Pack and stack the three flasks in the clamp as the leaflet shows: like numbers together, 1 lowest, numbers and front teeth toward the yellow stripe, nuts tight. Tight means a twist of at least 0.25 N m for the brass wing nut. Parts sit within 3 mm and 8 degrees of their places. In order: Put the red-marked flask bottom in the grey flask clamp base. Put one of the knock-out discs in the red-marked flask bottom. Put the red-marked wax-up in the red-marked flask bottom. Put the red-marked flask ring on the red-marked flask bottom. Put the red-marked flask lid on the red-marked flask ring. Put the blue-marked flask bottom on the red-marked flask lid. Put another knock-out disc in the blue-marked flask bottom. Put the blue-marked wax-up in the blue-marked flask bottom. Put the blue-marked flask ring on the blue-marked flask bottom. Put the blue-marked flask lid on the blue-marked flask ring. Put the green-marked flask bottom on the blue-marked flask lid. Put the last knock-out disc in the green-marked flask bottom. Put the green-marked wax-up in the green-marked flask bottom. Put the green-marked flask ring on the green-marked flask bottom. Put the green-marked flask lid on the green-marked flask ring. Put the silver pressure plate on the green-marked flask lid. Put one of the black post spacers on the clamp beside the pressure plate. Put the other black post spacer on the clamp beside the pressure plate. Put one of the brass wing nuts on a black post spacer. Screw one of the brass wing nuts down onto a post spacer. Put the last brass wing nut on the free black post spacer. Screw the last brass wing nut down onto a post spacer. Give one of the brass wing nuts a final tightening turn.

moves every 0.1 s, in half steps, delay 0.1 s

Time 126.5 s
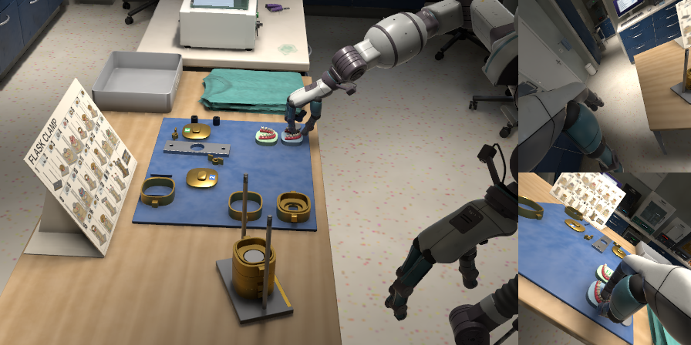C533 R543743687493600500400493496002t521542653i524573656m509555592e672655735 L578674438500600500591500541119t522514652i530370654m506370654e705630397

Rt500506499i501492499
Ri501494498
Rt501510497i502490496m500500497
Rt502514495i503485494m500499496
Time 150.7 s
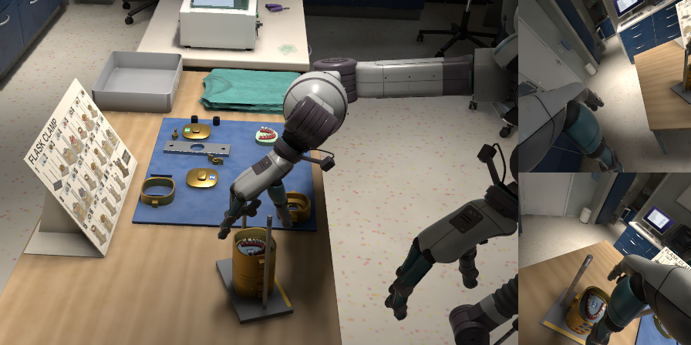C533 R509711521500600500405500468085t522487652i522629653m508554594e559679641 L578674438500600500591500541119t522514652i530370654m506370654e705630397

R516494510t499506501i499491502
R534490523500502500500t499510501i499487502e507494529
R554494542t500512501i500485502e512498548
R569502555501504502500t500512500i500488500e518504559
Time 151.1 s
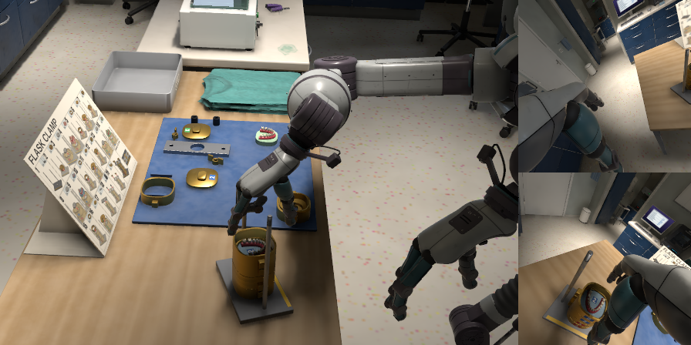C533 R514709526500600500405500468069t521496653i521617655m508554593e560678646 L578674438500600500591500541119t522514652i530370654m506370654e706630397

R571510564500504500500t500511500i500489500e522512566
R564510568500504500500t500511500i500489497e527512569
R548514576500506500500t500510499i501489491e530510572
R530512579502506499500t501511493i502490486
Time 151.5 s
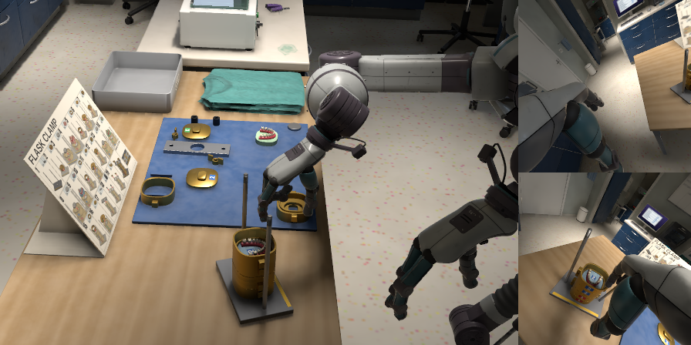C533 R527711537498600499404498471051t521507653i522604653m508554593e564680657 L578674438500600500591500541119t522514652i530370654m506370654e706631397

R502514585501508498500t502511486i503491484
R478512586499508498500t502511482i502491489
R456516588500508500500i502490494e540500570
R442518591500508500500t500507492i500497498e538494564
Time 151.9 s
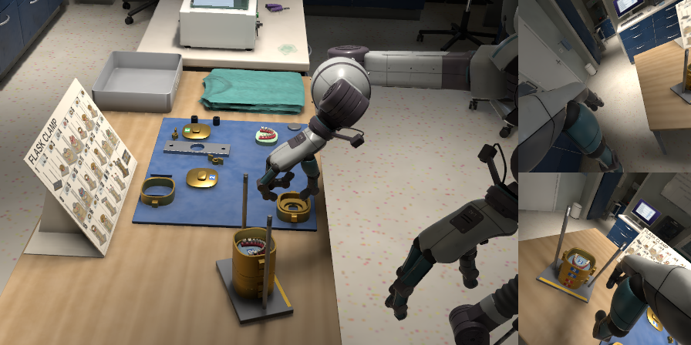C533 R525714557498600499403498477028t524523636i525589636m508554593e573682675 L578674438500600500591500541119t522514652i530370654m506370654e706631397

R433516591500510500500t500504497i500497499
R433518589500510500500i500498500
R433518589501510502500
R433520591501510502500t500503500e534498544
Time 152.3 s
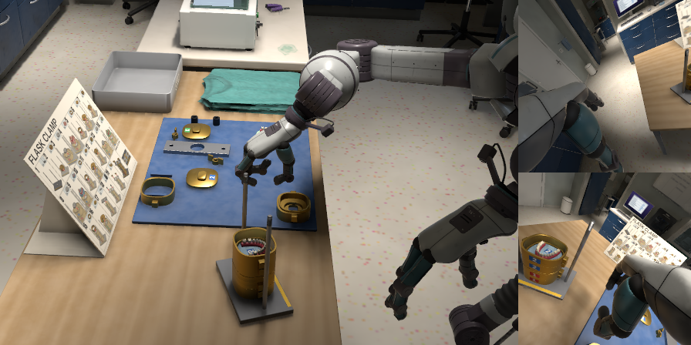C533 R512717573499600499402498482023t524527633i525586635m508554593e579682684 L578674438500600500591500541119t522514652i530370654m506370654e706631397

R436522592501510502500t500501500e534496542
R436524592501510502500t501504499i501496499m500500498e532498538
R438528592500508500500t500501500i500499500m500500499e531504533
R435526590501508502500e528504529
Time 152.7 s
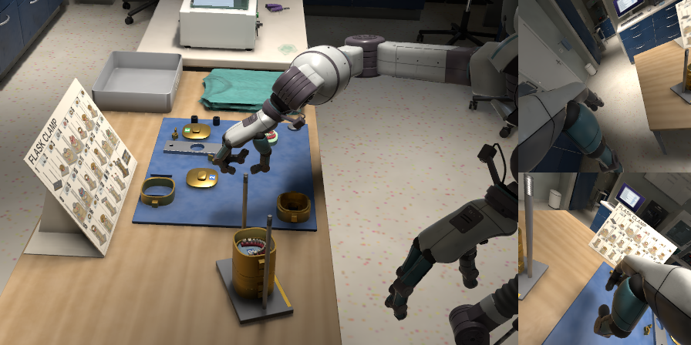C533 R497723594498600500401498490018t524530633i526583635m508554592e587682694 L578674438500600500591500541119t522514652i530370654m506370654e706630397

R435528590499510502500t500504499i500497499m500500499e524506524
R435530588499510502500t500502500i500501500m500500501e518504520
R435526590501510502500
R437526588501510502500
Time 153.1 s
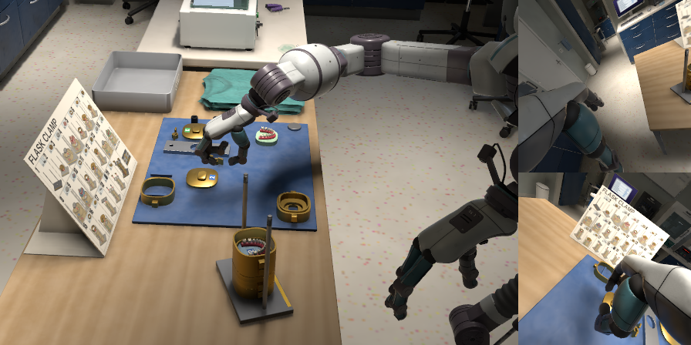C533 R484728612498600500400498496016t524532633i526583635m508554593e590683698 L578674438500600500591500541119t522514652i530370654m506370654e705631397

R442536580501508502500
R450544569501508504500
R467544543
R485538519e504508501
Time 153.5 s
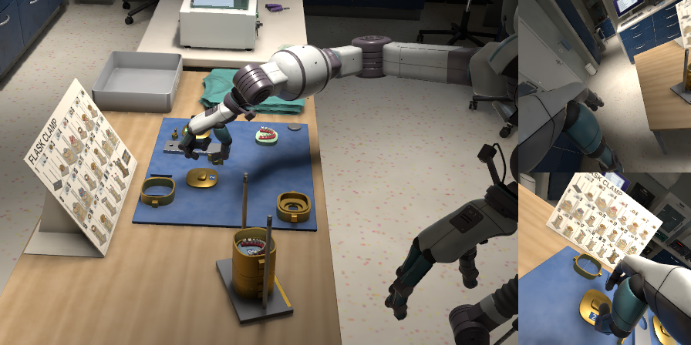C533 R474735626497600500400497501016t524532633i526584635m508554593e591684698 L578674438500600500591500541119t522514652i530370654m506370654e705631397

R499522502
R500506500
hold
hold
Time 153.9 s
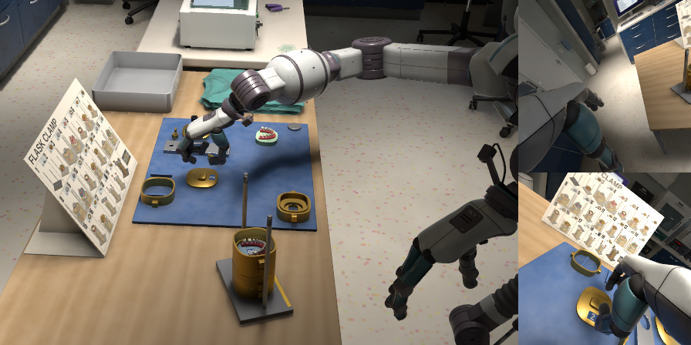C533 R473739627496600500400496502016t524532633i526584635m508554593e592686698 L578674438500600500591500541119t522514652i530370654m506370654e705630397

hold
R499514498
R498528494
R500540494
R499540496
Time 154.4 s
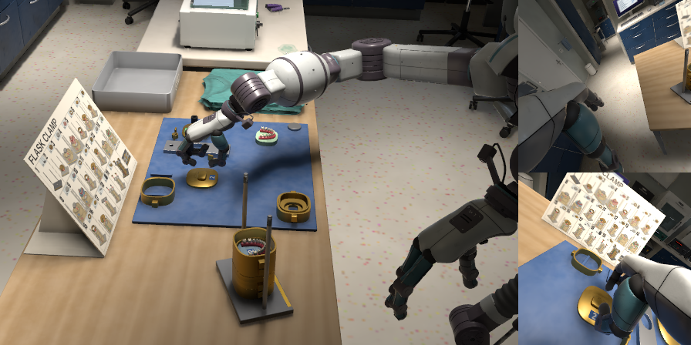C533 R473742626496600500400496502016t524532633i526584635m508554593e592687698 L578674438500600500591500541119t522514652i530370654m506370654e705630397

R500538500
R500528500
R500516500
R500506500
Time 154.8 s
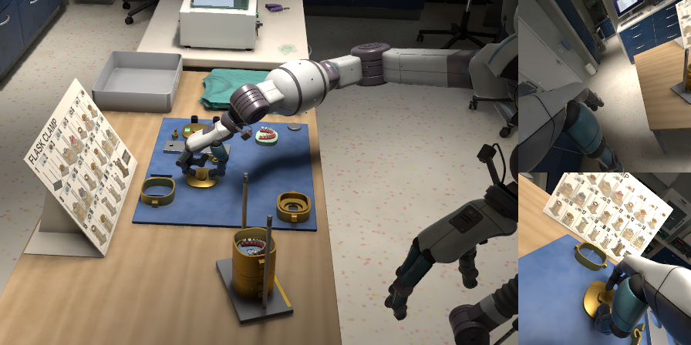C533 R473750626496600500400496501016t524532633i526584635m508554593e592691697 L578674438500600500591500541119t522514652i530370654m506370654e705630397

hold
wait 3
R500502500
hold
R500504500
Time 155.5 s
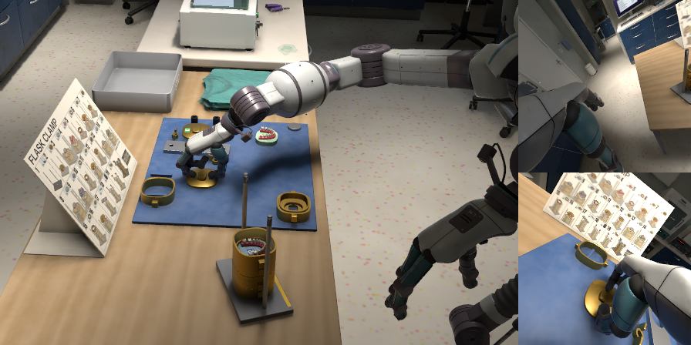C533 R473750626496600500400496501016t524532633i526584635m508554593e592691697 L578674438500600500591500541119t522514652i530370654m506370654e705630397

hold
Rt500499501
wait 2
R500498500t500503501i500497501
R500496500t500504500i500496500
R500496500t500504500i500495500
R500496500t500503500i501495500
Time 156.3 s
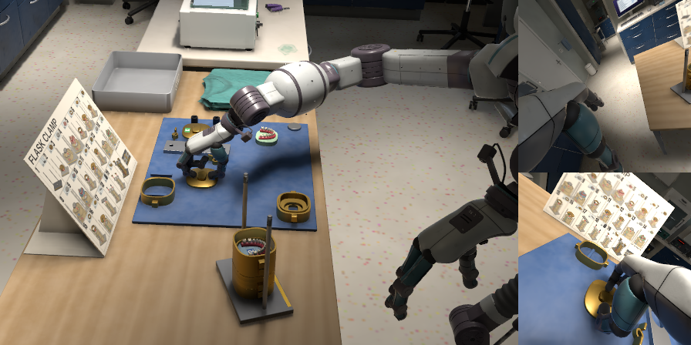C533 R473750626496600500400496501014t524534633i526582635m508554593e592691697 L578674438500600500591500541119t522514652i530370654m506370654e705630397

Rt500502500i501495500
Ri501495500
Rt500502500i500499500
Rt500503500i500501500
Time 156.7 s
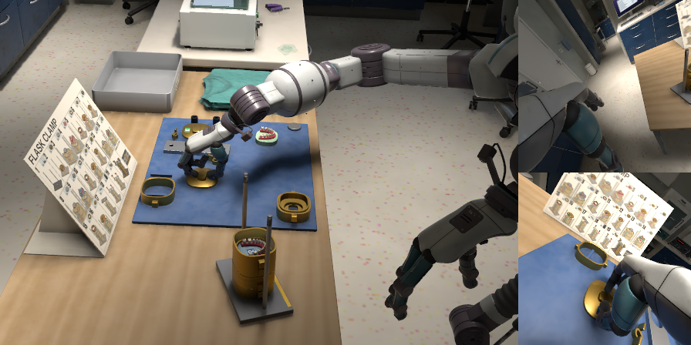C533 R473749626496600500400496502007t524537633i527577635m508554593e592690697 L578674438500600500591500541119t522514652i530370654m506370654e705630397

Rt500499500
Rt501504498i501494498m500500498
Rt501509495i502488495m500499496
R500500500t502515493i503483492
Rm500500496
Rt501516493m500500496
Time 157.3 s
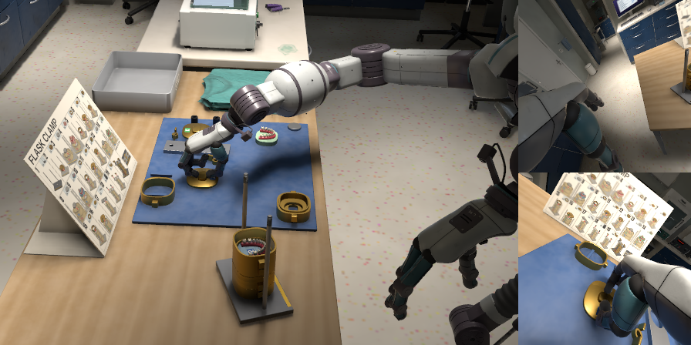C533 R473749626496600500400496502006t525538633i527576635m508553590e592690697 L578674438500600500591500541119t522514652i530370654m506370654e705630397

R500498500m500500496
R500496500m500500496
Rm501500496
R500494500
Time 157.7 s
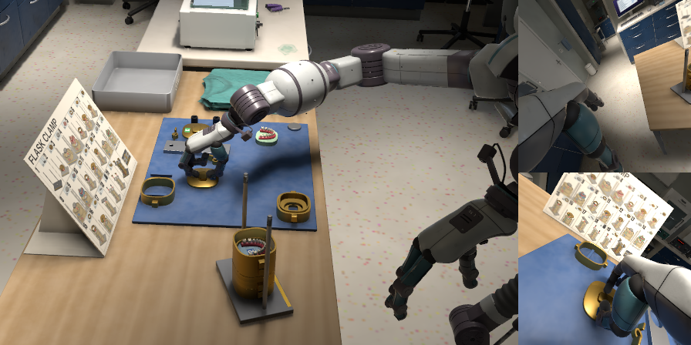C533 R473749626496600500400496502006t524538634i528576636m508554585e592690697 L578674438500600500591500541119t522514652i530370654m506370654e705630397

Rt502516492m500500496
hold
hold
R500492500m500502498
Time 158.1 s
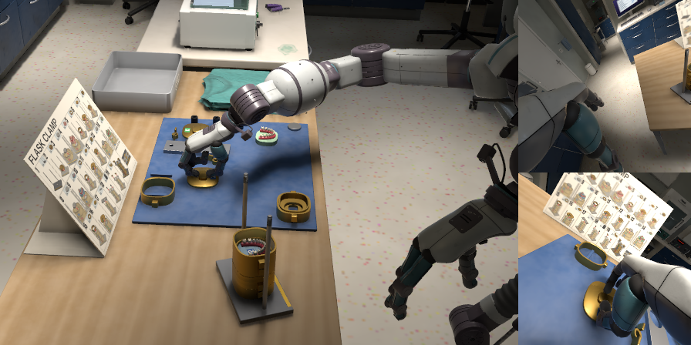C533 R473749626496600500400496502006t524538634i528575636m509554580e592690697 L578674438500600500591500541119t522514652i530370654m506370654e705630397

R500488500
R501480498500498500500
R505472494
R509456487
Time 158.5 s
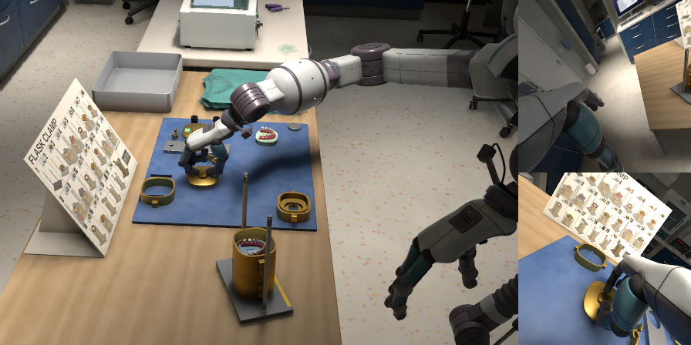C533 R473747626496600500400496501007t524538634i528575636m509556579e592690697 L578674438500600500591500541119t522514652i530370654m506370654e705630397

R514446477500498500500
R525444459500496500500
R539448442499494498500e491480498
R550456424499494498500e488484493
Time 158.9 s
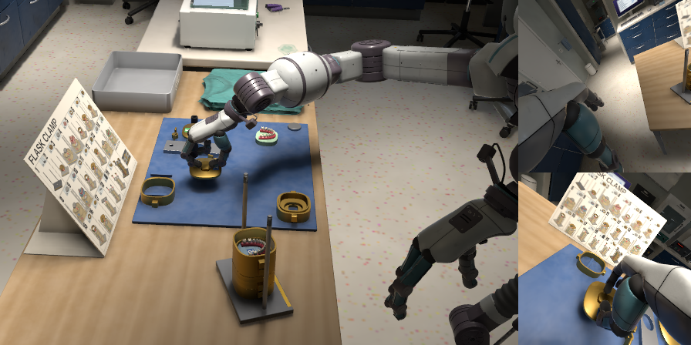C533 R477736620496600500400496499007t524538634i528575636m509556579e591686697 L578674438500600500591500541119t522514652i530370654m506370654e705631397

R556460414500494500500e486490489
R560464409500492500500e483494484
R560462409500492500500e479494479
R560464409501492498500e473494473
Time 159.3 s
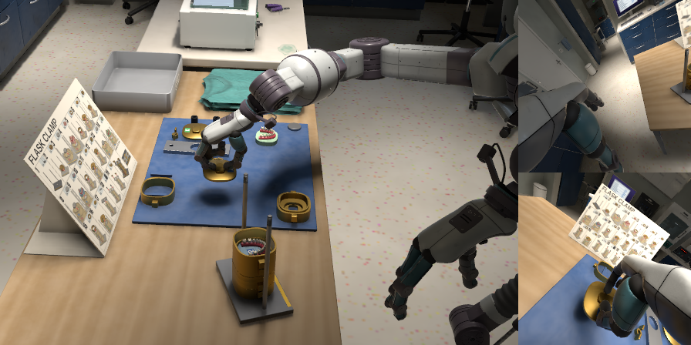C533 R488729603496600500400496494007t524538634i528575636m509556579e588685695 L578674438500600500591500541119t522514652i530370654m506370654e705631396

R558464408501492498500e470494469
R558468408499492498500e469496466
R559470405500492500500e467498460
R559472405500492500500t504517492e466498456
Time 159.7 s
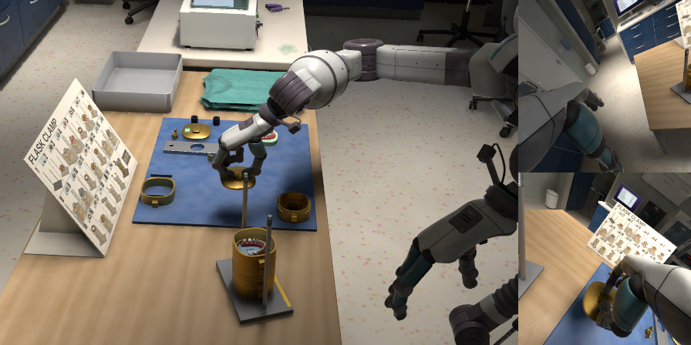C533 R499723586496600500401496489007t524538634i528575636m509556579e584684690 L578674438500600500591500541119t522514652i530370654m506370654e705631397

R561474404499492498500e462498451
R562474406499492498500e462496449
R562476406501492498500e460496443
R556476408502492499500e460496437
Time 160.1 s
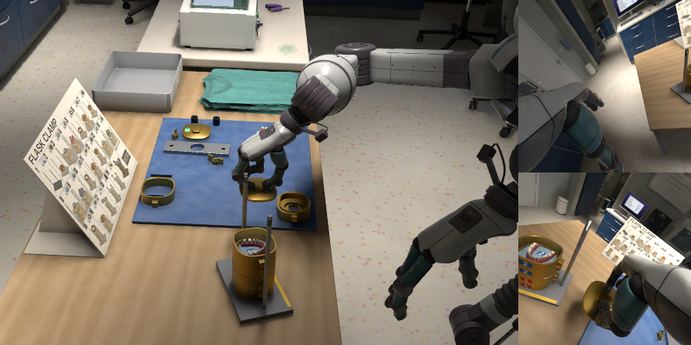C533 R512718567496600499401496484007t525538634i528575636m509556579e577684680 L578674438500600500591500541119t522514652i530370654m506370654e705631396

R550480408500492500500e461498432
R538484409500494500500e462496430
R524484412499494498500e463494425
R507484412499494498500e464494423
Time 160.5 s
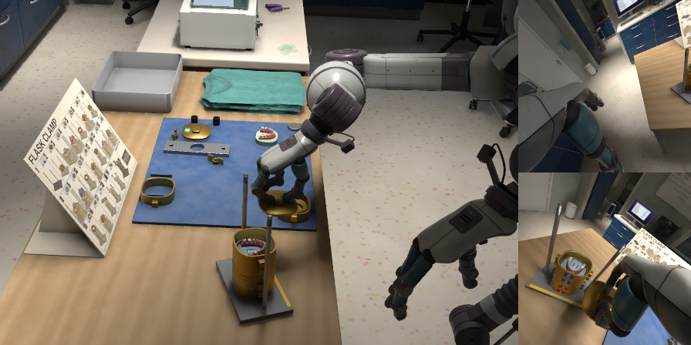C533 R522714549496600500402496479007t525538634i528575636m509556579e569683667 L578674438500600500591500541119t522514652i530370654m506370654e705630396

R496488416500494500500e467494424
R478486421500494500500e472490427
R462482430500494500500e476486434
R448484445498494501500e482486447
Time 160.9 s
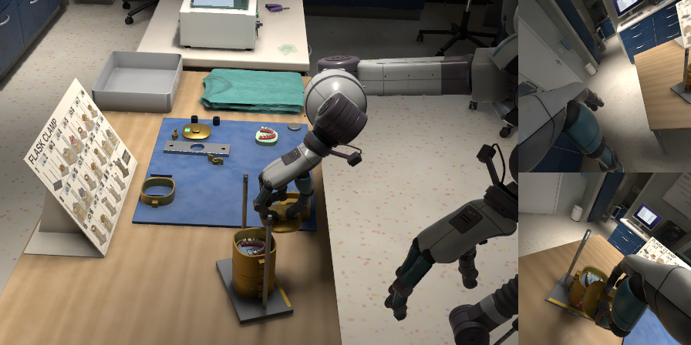C533 R520711529497600500403497474007t526538634i528575636m509556579e561681647 L578674438500600500591500541119t522514652i530370654m506370654e705630396

R444494458498494501500e488492460
R451506475e494502473
R462518486499498502500e498508486
R480524496e501512496
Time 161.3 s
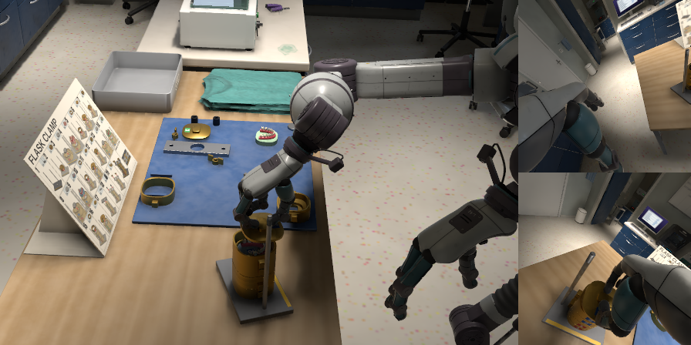C533 R511710522497600500404497471007t526538634i528575636m509556579e559680641 L578674438500600500591500541119t522514652i530370654m506370654e705630396

R491518498e502510501
R500510500
R501504502
hold
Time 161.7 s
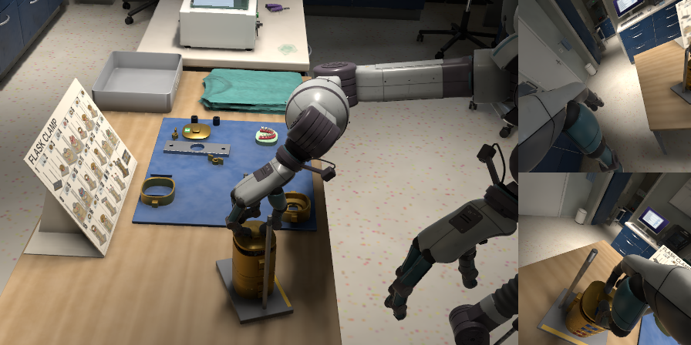C533 R508715521497600499404497471007t526538634i528575636m509556579e559682641 L578674438500600500591500541119t522514652i530370654m506370654e705630397

hold
hold
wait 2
R502498499499498498500
R502502499500494494500
